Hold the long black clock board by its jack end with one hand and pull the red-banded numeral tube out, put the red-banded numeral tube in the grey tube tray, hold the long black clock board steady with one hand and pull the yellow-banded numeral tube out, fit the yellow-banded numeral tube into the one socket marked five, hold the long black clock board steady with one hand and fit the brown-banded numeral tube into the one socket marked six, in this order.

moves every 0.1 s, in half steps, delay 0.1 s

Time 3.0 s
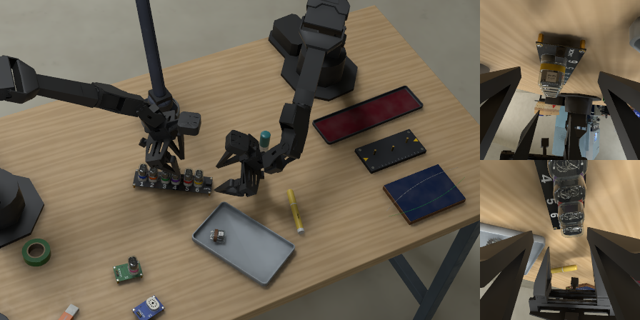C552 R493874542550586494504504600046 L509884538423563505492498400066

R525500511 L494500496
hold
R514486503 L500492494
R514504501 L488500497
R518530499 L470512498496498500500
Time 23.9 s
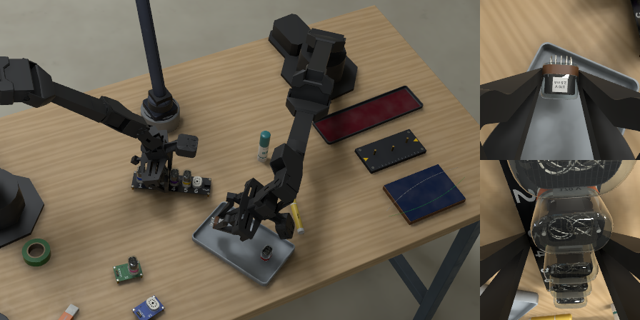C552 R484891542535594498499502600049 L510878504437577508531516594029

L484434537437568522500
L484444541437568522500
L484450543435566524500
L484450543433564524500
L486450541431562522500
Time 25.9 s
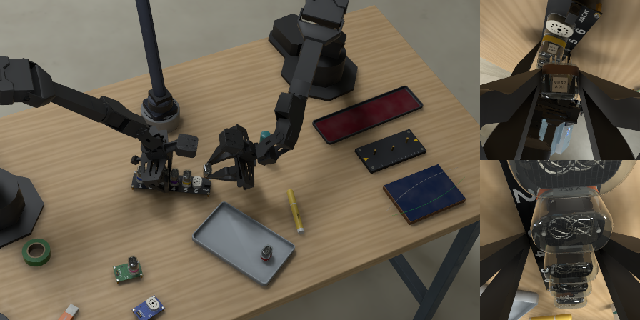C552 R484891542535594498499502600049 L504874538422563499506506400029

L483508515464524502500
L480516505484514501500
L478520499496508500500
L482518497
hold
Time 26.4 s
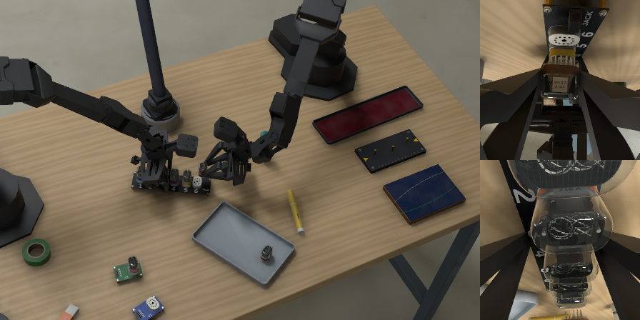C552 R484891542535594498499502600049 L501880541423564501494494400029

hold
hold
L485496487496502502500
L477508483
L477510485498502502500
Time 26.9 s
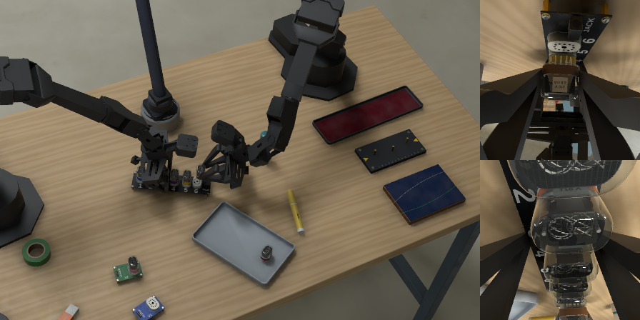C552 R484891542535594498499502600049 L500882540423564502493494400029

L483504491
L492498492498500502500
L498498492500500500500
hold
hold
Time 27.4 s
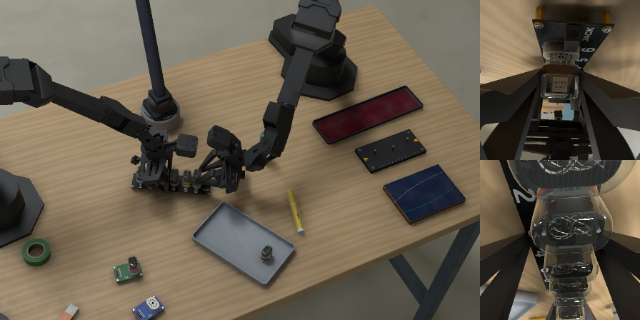C552 R484891542535594498499502600049 L498884540423564503492496400029

hold
L500496494
hold
L500498494
L500510496500500498500
L502524498502500494500
L504536502504500492500
L508548506505500490500
L511558511507502490500
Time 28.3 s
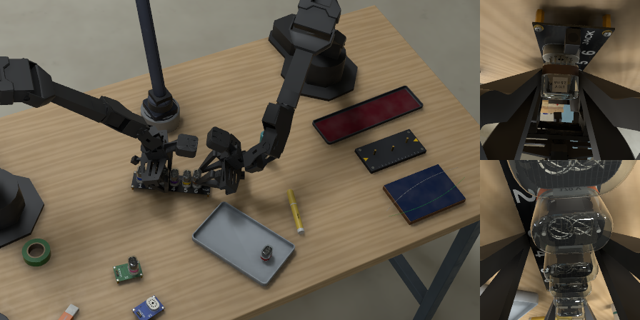C552 R484891542535594498499502600049 L498885540424564504492497400029

L513568515509502487500
L515574519
L517574523511502485500
L517574523
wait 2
L519576525509502485500
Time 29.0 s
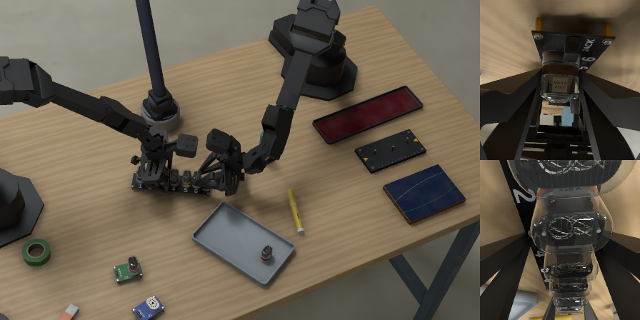C552 R484891542535594498499502600049 L498886540424565504492497400029

L519580525507502486500
L519580525505502486500
hold
hold
R508488502502500496500 L496480494496500502500
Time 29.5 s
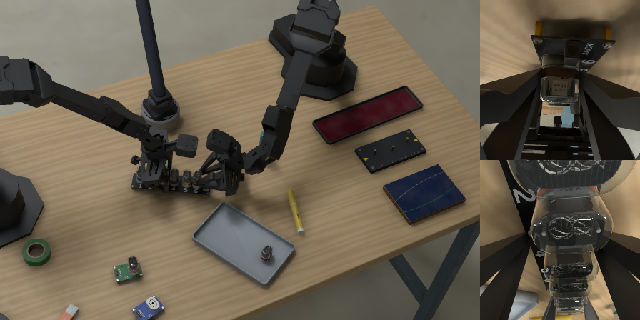C552 R484891542535594498499502600049 L498887540424564503492496400029

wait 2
L496480494
hold
R508484504
R514474507502500492500
R519464509503500488517 L494482492496498502517
hold
L496482492
R516468507
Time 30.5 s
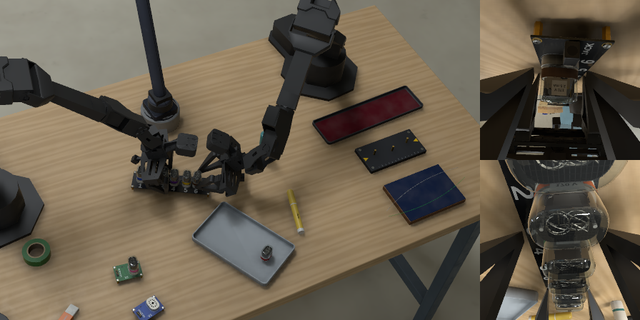C552 R484890542536593499499502600066 L498887540424564503493496400046

R516470507
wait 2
R511428509503498488500 L501440490496500504500
R505388514503498486500 L507400488494498504500
R497362514503498486500 L515366487
R491364511 L519348485488500507500
R490388507 L521354489
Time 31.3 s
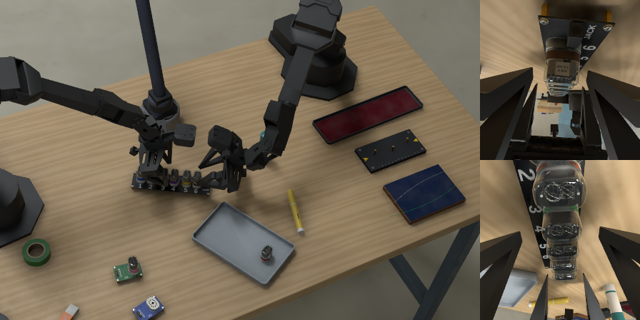C552 R483878543539592499499502600066 L500878540424564503494498400046

R496420504504500492500 L522366493
L516392493490500503500
R506466506
hold
hold
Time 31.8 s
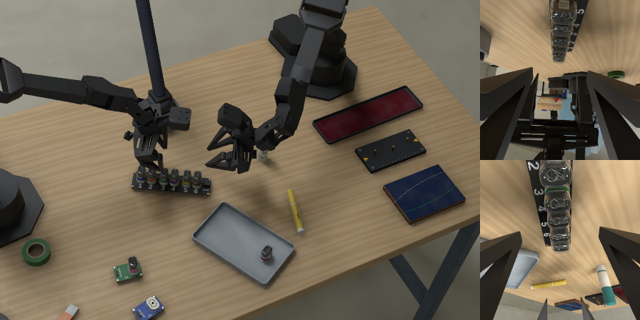C552 R481869543539592499499501600066 L504863539424564503494497400046

L498458494490500505500
hold
hold
hold
hold
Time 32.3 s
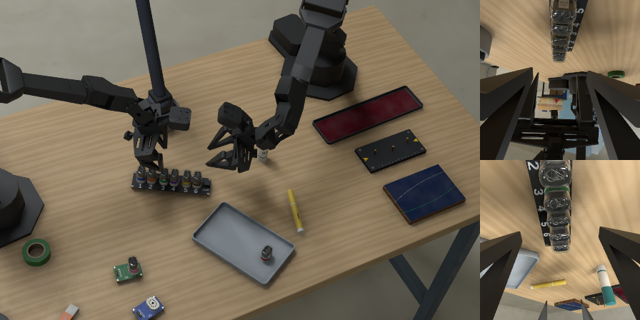C552 R481869543539592499499501600066 L504863539424565503494497400046

hold
hold
hold
hold
hold
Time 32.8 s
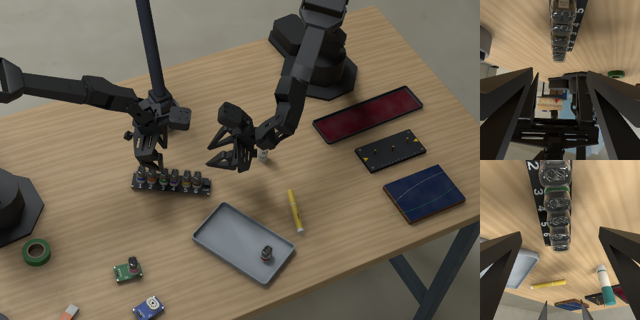C552 R481869543539592499499501600066 L504863539424565503494497400046

done
